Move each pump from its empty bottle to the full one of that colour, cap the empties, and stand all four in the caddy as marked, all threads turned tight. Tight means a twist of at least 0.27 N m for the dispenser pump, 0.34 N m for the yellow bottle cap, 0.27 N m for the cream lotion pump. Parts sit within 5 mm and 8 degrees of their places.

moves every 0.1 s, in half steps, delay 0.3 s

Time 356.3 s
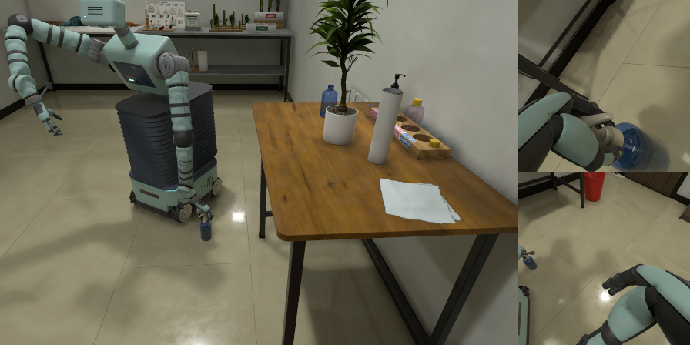C530 R284636574531582549533539414080t513493604i518586605m504586605e243542623 L432766585500600500402500520020t513477604i521444605m504444605e415650585

L500474500
L502472501
L500472500
L500478500
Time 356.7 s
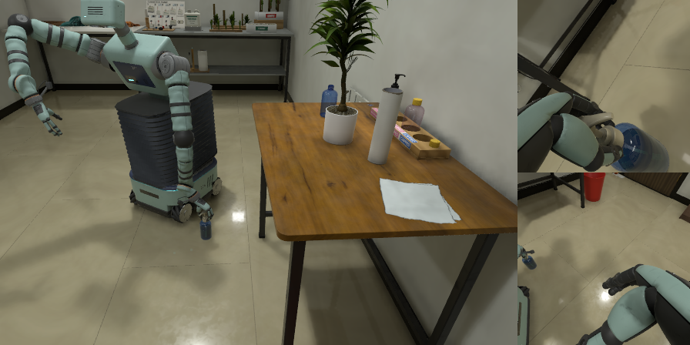C530 R284636574531582549533539414080t513493604i518586605m504586605e243542623 L432763585500600500402500520020t513477604i521444605m504444605e418648579

hold
L500494500
hold
hold
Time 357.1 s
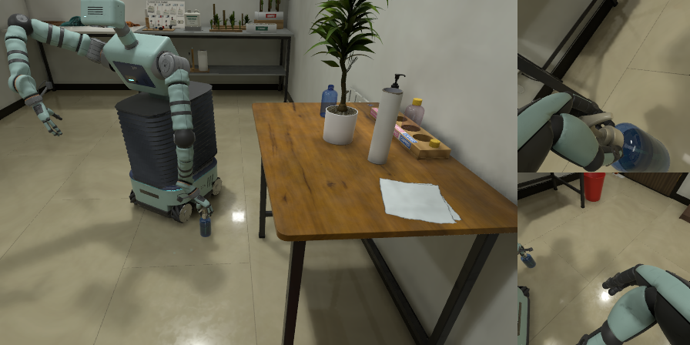C530 R284636574531582549533539414080t513493604i518586605m504586605e243542623 L432758585500600500402500520020t513477604i521444605m504444605e419645574

hold
R501490503 L499490497e500494504
R501470503497500501500e512476499 L496474494497500501500e511476514
R501452503e522454499 L497456492e518458528
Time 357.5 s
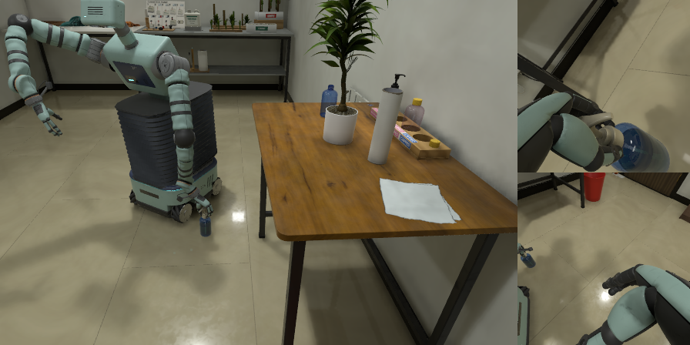C530 R284636574531582549533539414080t513493604i518586605m504586605e243542623 L432758585500600500402500520020t513477604i521444605m504444605e419645574

R500444504e526448496 L499448497e521448536
R501448503e524452495 L501446503e522450538
R500458500e523460493 L502452505e518454543
R500472500e521470487 L504464506e503464556
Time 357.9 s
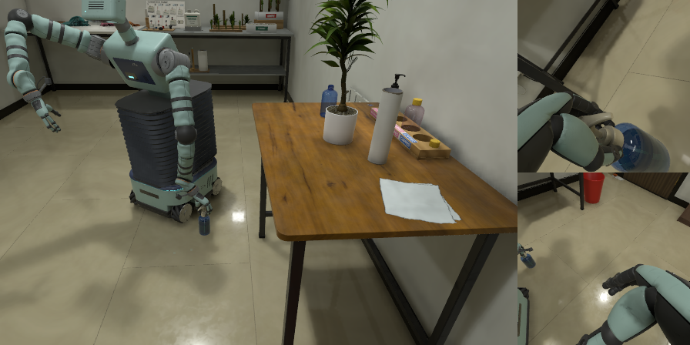C530 R284629574530582548533538414080t513493604i518586605m504586605e247532624 L431752583499600499402499520020t513477604i521444605m504444605e423637579

R501492503503500499500e518488484 L507482510503500499500e493480560
R501502503e510502487 L505494509e494498539
Le500504509
L500498500
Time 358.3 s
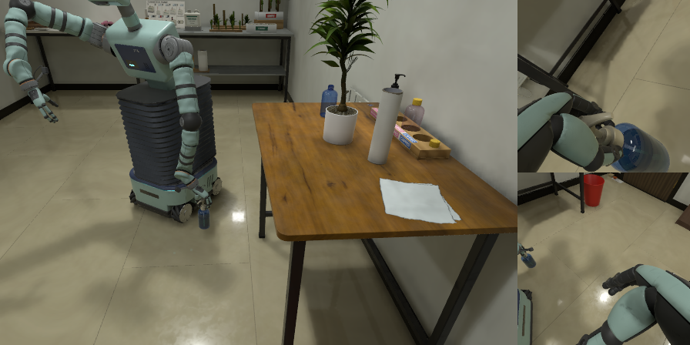C530 R285621574530582549533539414080t513493604i518586605m504586605e252524623 L432743584499600500402500520020t513477604i521444605m504444605e424628590

R499494502
hold
hold
hold
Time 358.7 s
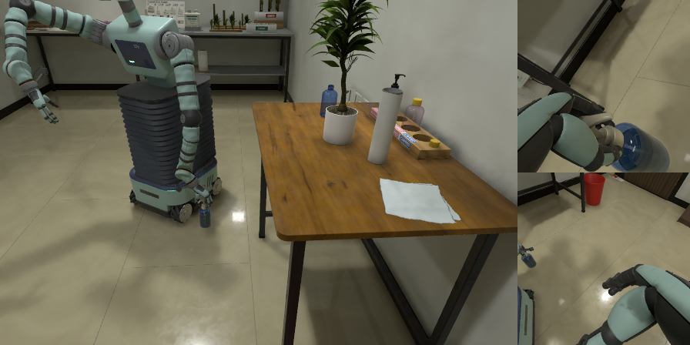C530 R284622574531581549533540414080t513493604i518586605m504586605e252524622 L432744585500600501402500520020t513477604i521444605m504444605e425629592

hold
Lt502474489i497515495m501513494
hold
hold
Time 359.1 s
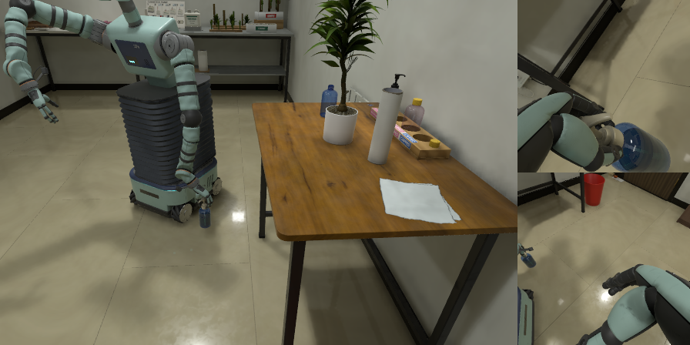C530 R284622574531581549533539414080t513493604i518586605m504586605e252524622 L433744585500600500402500520020t513477604i521444605m504444605e425629592

hold
hold
L500480500
L500464500
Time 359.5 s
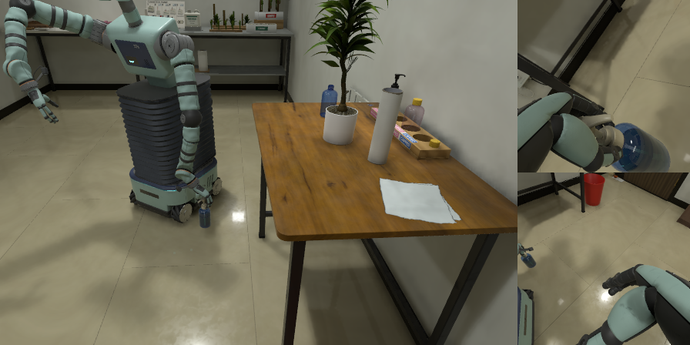C530 R284622574531581549533539414080t513493604i518586605m504586605e252524622 L432744585500600500402500520020t512477604i520445605m506444605e425629592

L498452499
L499444497
L500438496500494500500t505473489i497514495
L499430493500488500500
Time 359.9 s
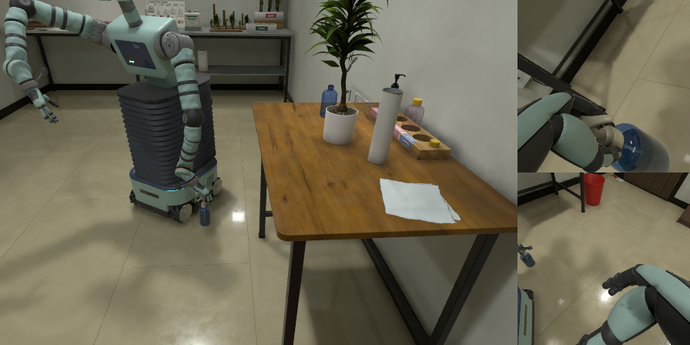C530 R284622574531581549533540414080t513493604i518586605m504586605e252524622 L432739585500600500402500520020t512477604i520445605m506443605e431625586

L496420485500476500500
L494414480500464500500
L494412475500456500500
L492410470502454501500
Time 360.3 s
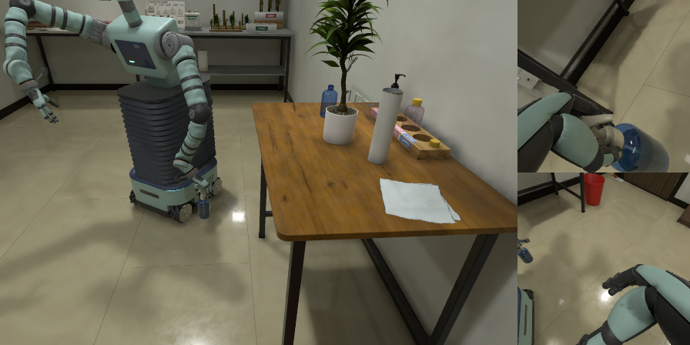C530 R284622574531581549533540414080t513493604i518586605m504586605e252524622 L432725583500600500401500513021t513477604i520445605m506444605e441615576

L490412463503454499500
L488414458501454498500
L486416452500454500500
L484418447502454501500
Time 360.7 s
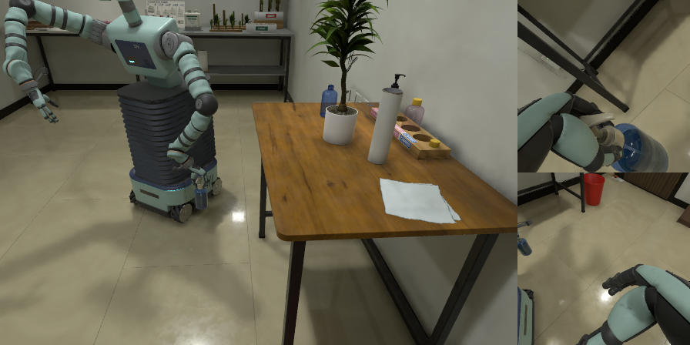C530 R285622574531581549533540414080t513493604i518586605m504586605e252524622 L430703576500600500403500476021t513477604i519445605m506444605e449601567

L484422443502454501500
R500494504498502499500 L485422441500454500500
R498484510496506489500 L485424441501454498500
R494472517496510479500 L482424442502454501500
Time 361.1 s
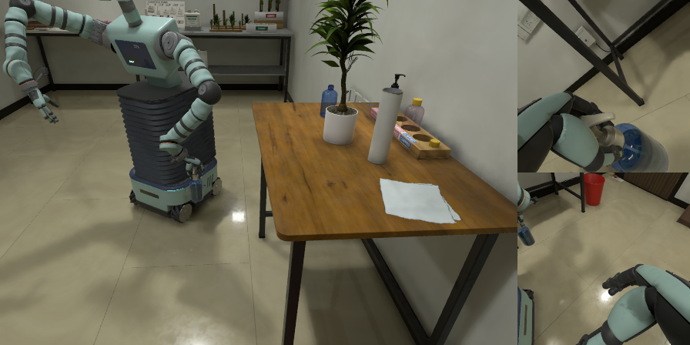C530 R285622574531581549533540414080t513493604i518586605m504586605e252524622 L427687566499600500415499448021t513477604i519445605m506444605e453587561

R493468521496512474500e452524553 L482422442502456501500
R492468523494512475500e452528558 L484422443500456500500
R492468523494512475500 L483424444500456500500
R493466521494514473500 L481422445500454500500
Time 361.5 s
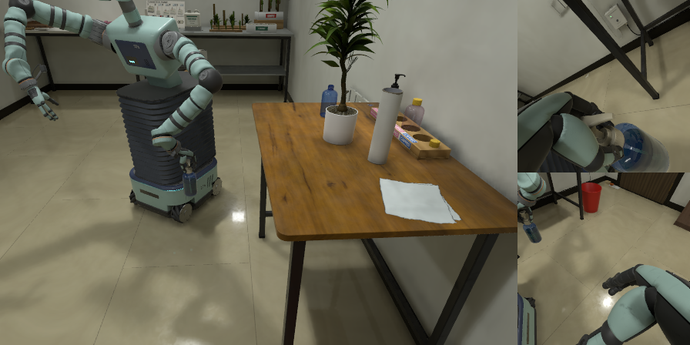C530 R284618576542579545532534412080t513493604i518586605m504586605e245526631 L424671553500600500438500422021t513477604i519445605m506444605e454575557

R495468522496514474500 L474422449500454500500
R495470522496512474500 L465422456500456500500
R494470519494512473500 L456422465500456500500
R495470522494512473500 L448424475500456500500
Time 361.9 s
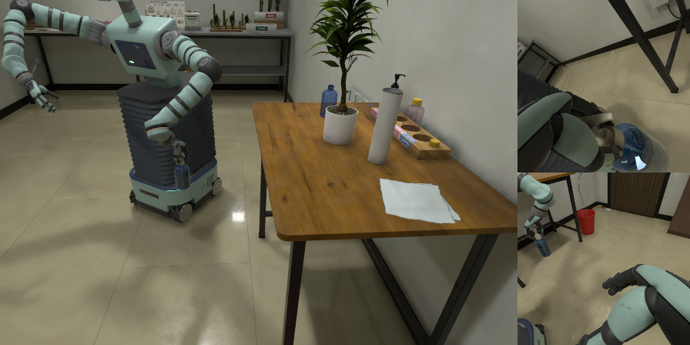C530 R283611580560571537528524407080t513493604i518586605m504586605e237530644 L420654540500600500469500405021t513477604i519445605m506444605e454566555

R495468522494512473500 L440428487500456500500
R495468522496512474500 L433434499500456500500
R495470522496512474500 L426442509500456500500e488480492
R495470522494514473500 L422448518501456503500e488480492
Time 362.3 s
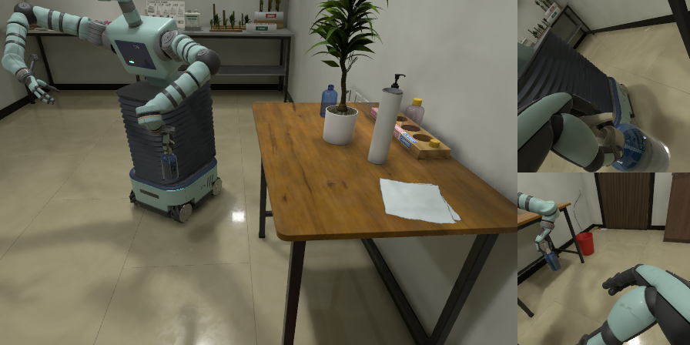C530 R283604584576559527523515404080t513493604i518586605m504586605e233534655 L409638533500600499503499400021t513477604i519445605m506444605e453559554

R495470522494514475500 L421452526501456503500
R497472523495512476500 L421456530500454500500
R497470521496512474500 L420458532499454502500t502473489i499514495m499512495
R498472519494512473500 L418458531499456502500
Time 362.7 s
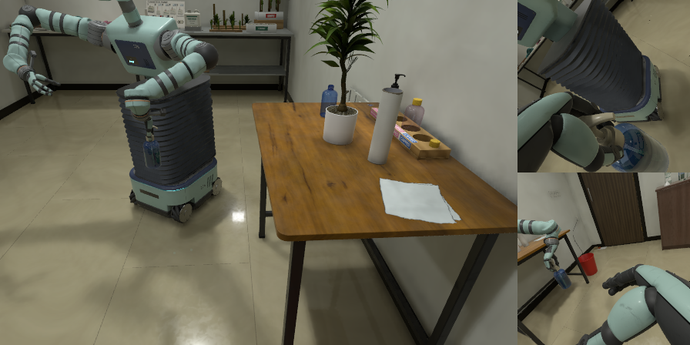C530 R282598588588544517515507401080t513493604i518586605m504586605e231537665 L392626535500600500536500407021t513477604i519445605m506444605e451554553

R499476517494510480500 L418458531499456502500
R498480514496508485500 L419460534501456503500
R499486508500504491500 L419458534501454503500
L418458531499454502500e466484483
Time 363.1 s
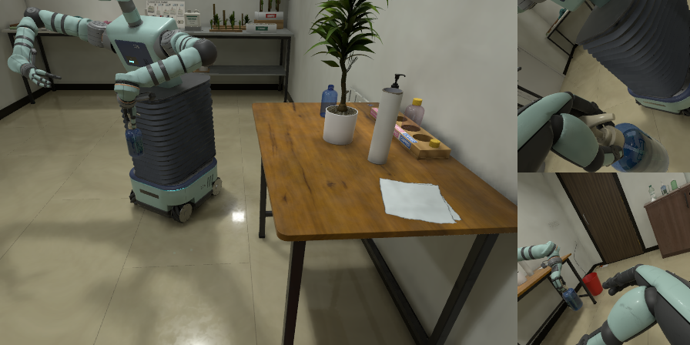C530 R281591592596527507506501400080t513493604i518586605m504586605e231539672 L374617541501600500566499425020t513477604i521445605m506444605e450552552

L418458531499456502500e461478480
L419456534498456504500
L422452537498456504500
L426448539499456502500
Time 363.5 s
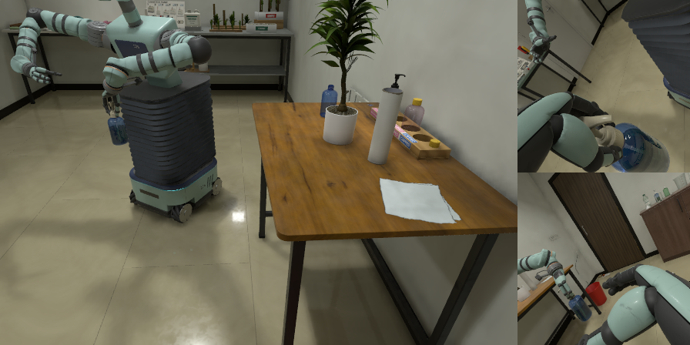C530 R281589593598521504504500400080t513493604i518586605m504586605e231539674 L356608548501600500588499452020t512477604i521445605m506444605e443548549

L431446542499456502500
L435444543499456502500
L443442545497458501500t505473489
L449440545497460501500
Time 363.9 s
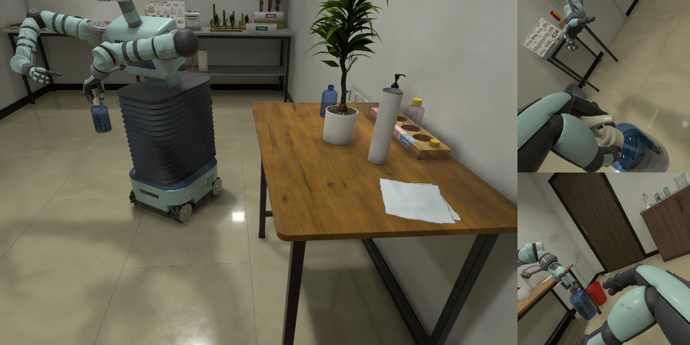C530 R281589593598521504504500400080t513493604i518586605m504586605e231539674 L339598556501600501599499485020t512477604i521445605m506444605e431541545

L459442543499468502500
L466444542501478503500
L471446540
L476448535499498502500
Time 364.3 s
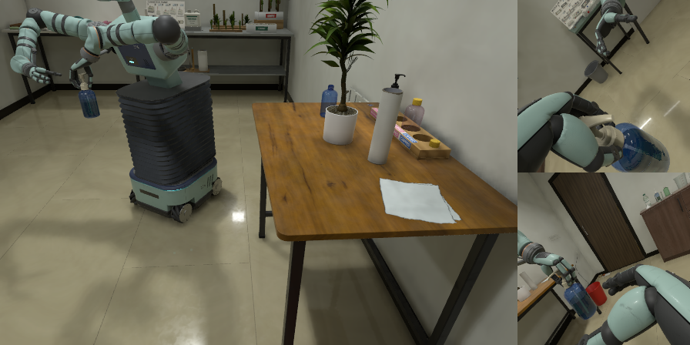C530 R281589593598521504504500400080t513493604i518586605m504586605e231539674 L326586566501600500599499516020t513477604i521445605m506444605e417530545

L481452533
L486456531
L487460529
L490464526
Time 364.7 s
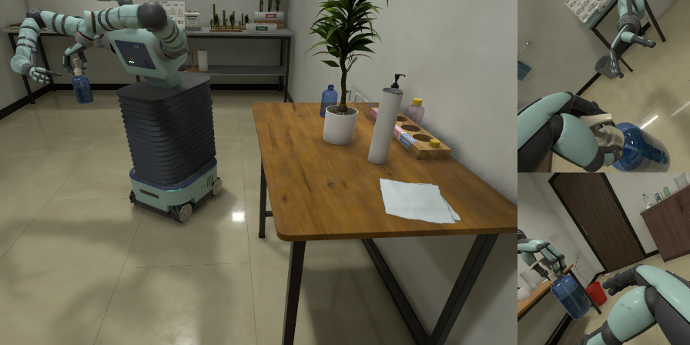C530 R281589593598521504504500400080t513493604i518586605m504586605e231540674 L320575574500600500597500523020t513477604i521445605m506444605e409522548

L492466523
L494472519
L497482512
hold
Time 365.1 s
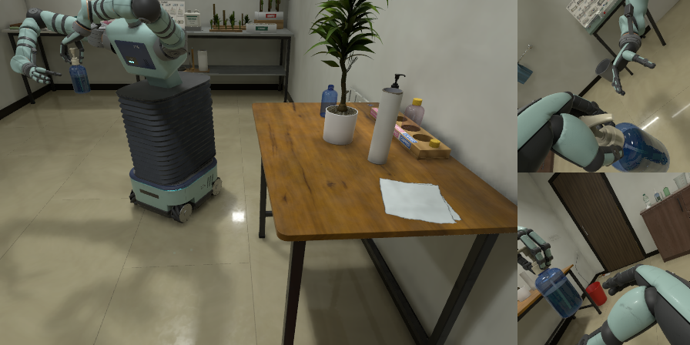C530 R281589593598521504504500400080t513493604i518586605m504586605e231539674 L316567580500600500597500523020t513477604i521445605m506444605e405516550

hold
hold
hold
L504496502
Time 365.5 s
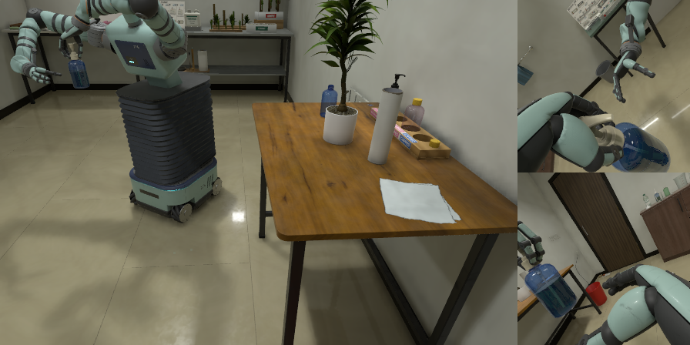C530 R281589593598521504504500400080t513493604i518586605m504586605e231540674 L315565582500600500597500523020t513477604i521445605m506444605e404515551

R504496502 L505496502
hold
hold
hold
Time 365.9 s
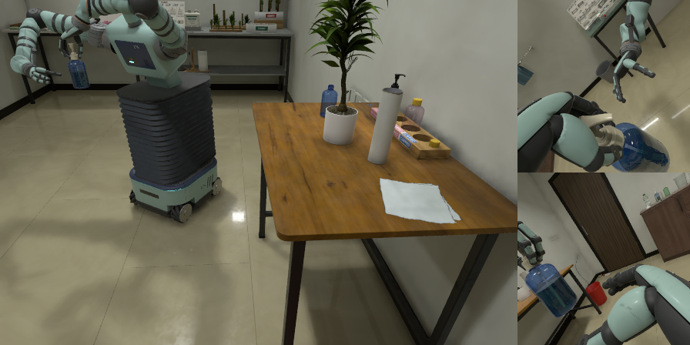C530 R281589593598521504504500400080t513493604i518586605m504586605e231539674 L316565582500600500597500523020t513477604i521445605m506444605e404515551

hold
B500501501
B500502503
R504496500 B500502504
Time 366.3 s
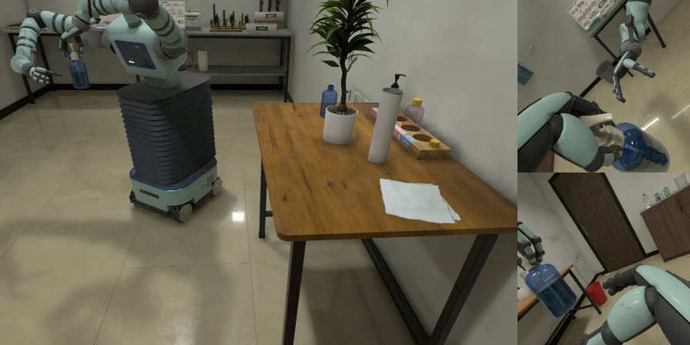C530 R281589593598521504504500400080t513493604i518586605m504586605e231539674 L316565582500600500597500523020t513477604i521445605m506444605e404515551

B500503505
B500504506
B501505507
B501506509
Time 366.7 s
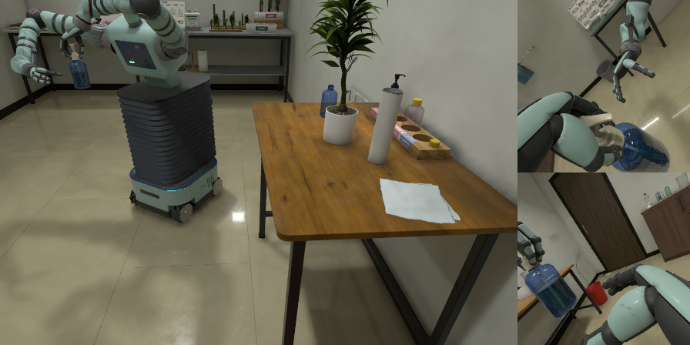C530 R282589592598521505505500400080t513493604i518586605m504586605e232539672 L317565581500600500597500524020t513477604i521445605m506444605e406515551

B500507510
B500507510
B500508511
Lt505473489i497514495 B500509513
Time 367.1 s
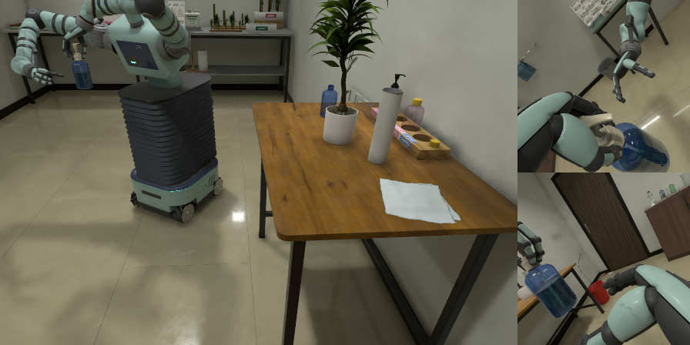C530 R287589588597521507507500400080t513493604i518586605m504586605e234540667 L322565578500600500597500526020t513477604i521445605m506444605e412515551

B500509513
B500509514
B500510515
B500510515
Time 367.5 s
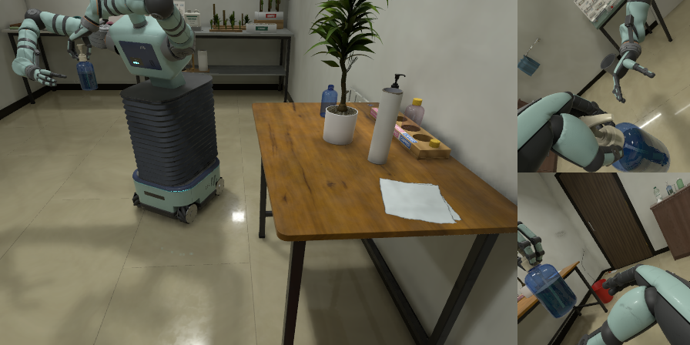C530 R294589583597521511512500401080t513493604i518586605m504586605e238539660 L330565574500600500595500530020t514477604i521445605m506444605e420515551

B500510515
B501510515
B501511515
B500511516
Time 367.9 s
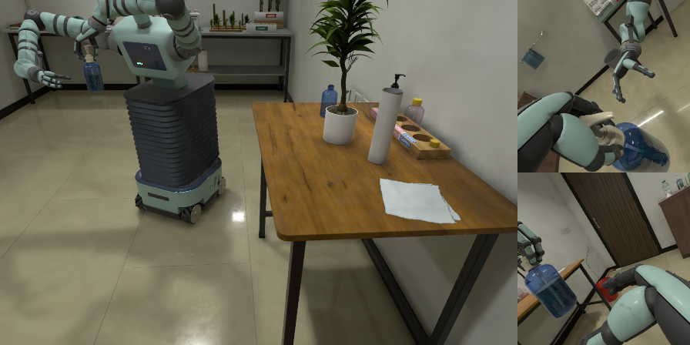C530 R301589578596521515516500401080t513493604i518586605m504586605e243539651 L337565571500600500594500534020t515477604i521445605m506444605e430515551

B500510516
B500510515
B500510514
B500510514
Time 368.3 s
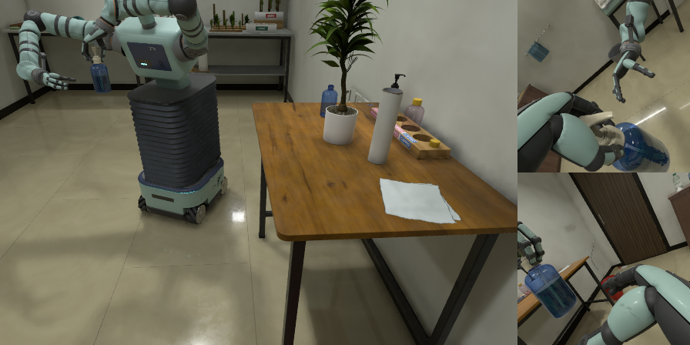C530 R312589572595521521521500402080t513493604i518586605m504586605e249539643 L348565566500600500592500539020t515477604i521445605m506444605e440515552

B500510514
Lt502473489 B500509514
B500508513
B501508512
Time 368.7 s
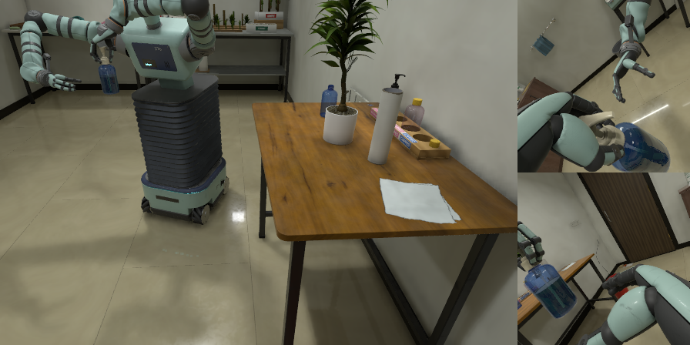C530 R319589568595521524525500403080t513493604i518586605m504586605e254540635 L355565564500600500590500543020t515477604i521445605m506444605e449515553

B501508511
B500507510
B500506509
R501496503498500499500 B500505508
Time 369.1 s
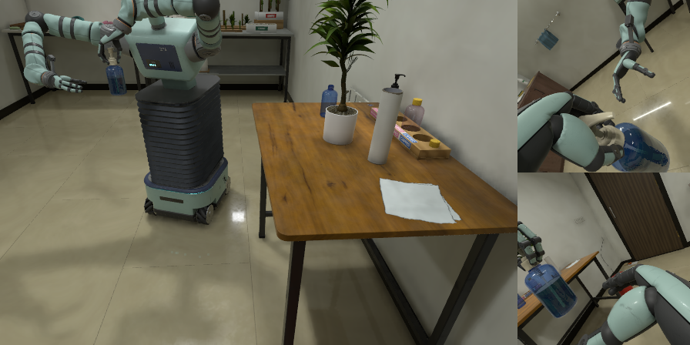C530 R327589564594521528529500404080t513493604i518586605m504586605e259539629 L363565561500600500589500546020t514477604i521445605m506444605e457515554

B500504506
B500504505
B500503504
B500502503
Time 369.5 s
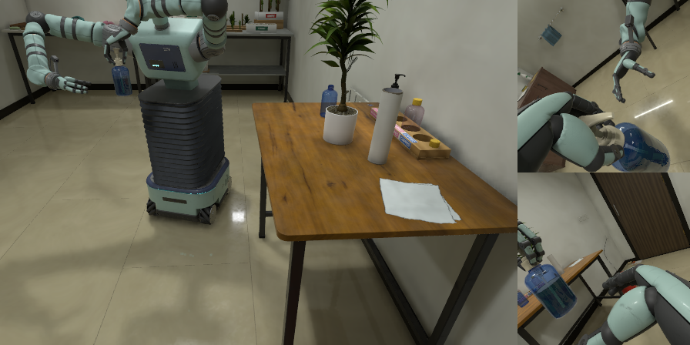C530 R332589561593521530531500405080t513493604i518586605m504586605e262540625 L369565560500600500587500549020t514477604i521445605m506444605e462515555

hold
R501496503 B500500501
B500501501
B500502502
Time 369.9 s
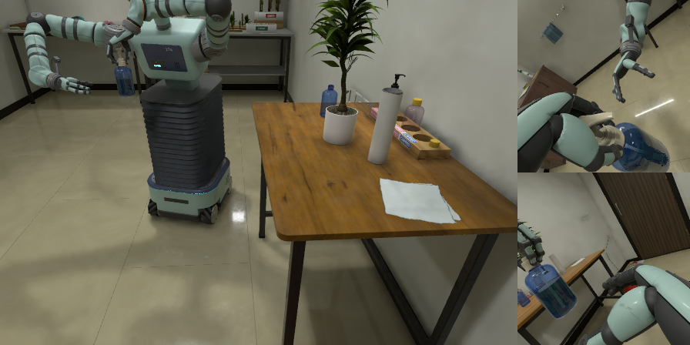C530 R334589560593521531532500405080t513493604i518586605m504586605e264540624 L371565559500600500587500550020t514477604i521445605m506444605e464515555

B500502504
B500503505
B500504506
B500505507
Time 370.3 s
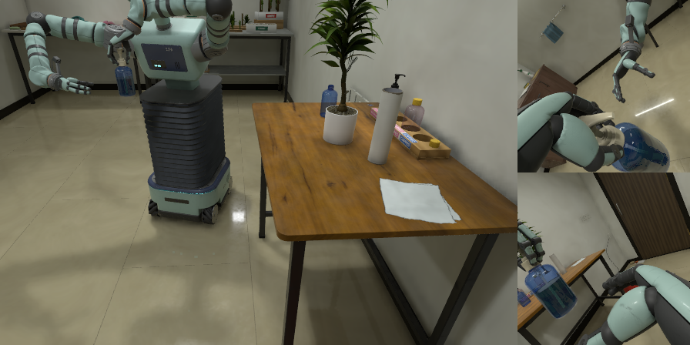C530 R335589560592521532533500405080t513493604i518586605m504586605e265540623 L372565559500600500587500550020t514477604i521445605m506444605e466515556

B500506508
B500506509
B501507511
B501508512
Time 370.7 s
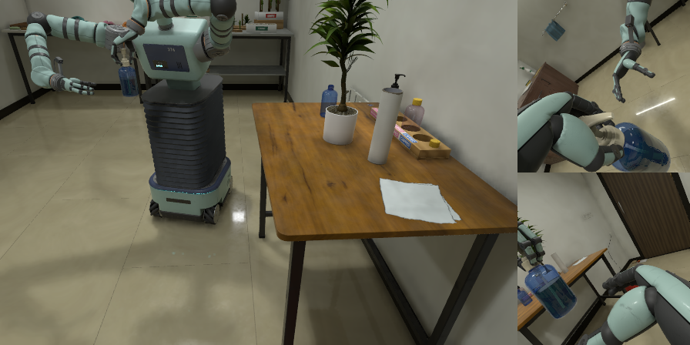C530 R339589558592521534535500406080t513493604i518586605m504586605e268540619 L376565558500600500586500552020t514477604i521445605m506444605e470515557

B500508512
B500509513
B500509514
Lt501473489 B500510514
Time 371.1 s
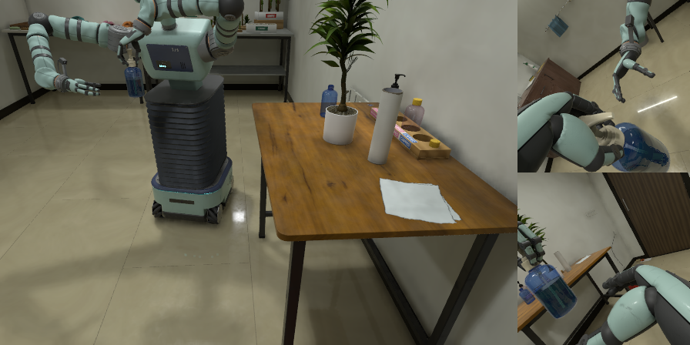C530 R346589555591521537538500407080t513493604i518586605m504586605e273540614 L383565557500600500584500555020t514477604i521445605m506444605e477515559

B500510514
B500510515
B500510516
B501511515
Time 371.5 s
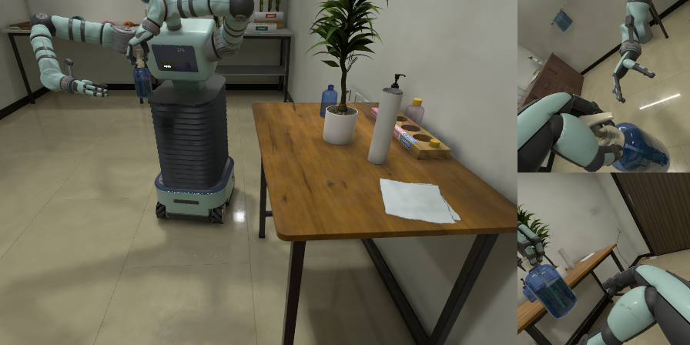C530 R355589553589521541542500409080t513493604i518586605m504586605e279540608 L392565556500600500581500558020t513477604i521445605m506444605e486515561

B501511515
B500510516
Lt505473489 B500510516
B500510515
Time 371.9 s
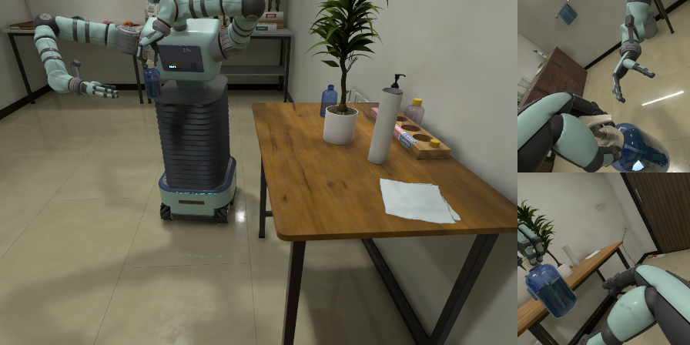C530 R365589550587521545546500411080t513493604i518586605m504586605e287540601 L402565554500600500578500562020t512477604i521445605m506443605e496515565

B500510514
B500510514
B500509513
B500509513
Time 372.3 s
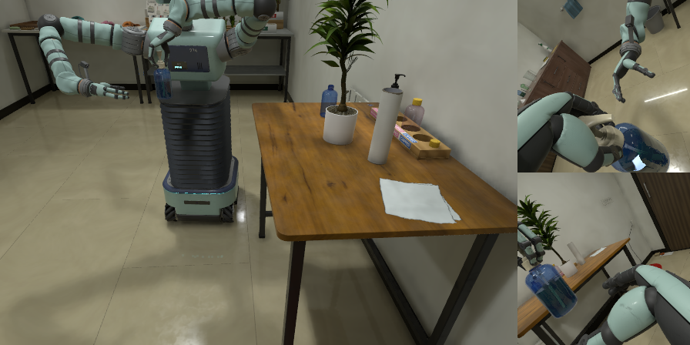C530 R375589547585521549550500414080t513493604i518586605m504586605e294540595 L411565554500600500575500566020t513477604i521445605m506444605e505515569

B500508512
B500507511
B501507510
B501506509
